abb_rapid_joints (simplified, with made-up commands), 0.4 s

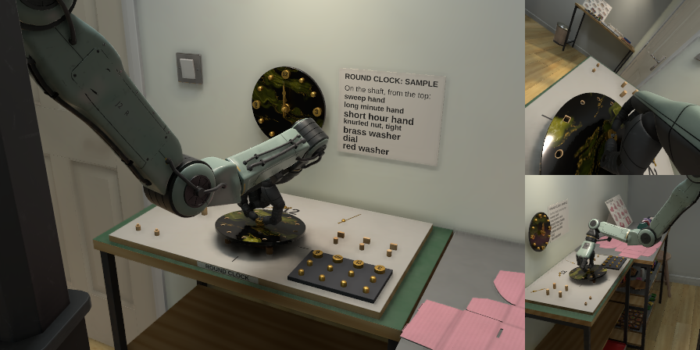R joints 31 27 69 38 -97 -92, 601 -173 905, 2 0 -100, 44 90 1, 8, tips 23 36 129, 24 73 131, 8 53 76, -13 51 68. Torso joints 768. Base. Camera -572 -467 1517, 90 22 -38, 23 -97 -2
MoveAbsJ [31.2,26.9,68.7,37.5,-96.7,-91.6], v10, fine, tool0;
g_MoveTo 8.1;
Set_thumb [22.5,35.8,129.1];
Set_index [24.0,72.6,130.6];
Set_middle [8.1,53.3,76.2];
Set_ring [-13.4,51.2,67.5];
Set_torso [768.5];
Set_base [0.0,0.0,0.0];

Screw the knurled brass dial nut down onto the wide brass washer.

MoveAbsJ [31.4,26.3,69.4,37.7,-96.1,-92.2], v10, fine, tool0;
g_MoveTo 0.0;
Set_thumb [23.3,46.5,124.2];
Set_index [25.8,61.7,124.7];
Set_middle [8.1,53.7,75.8];
Set_ring [-13.4,51.7,67.7];
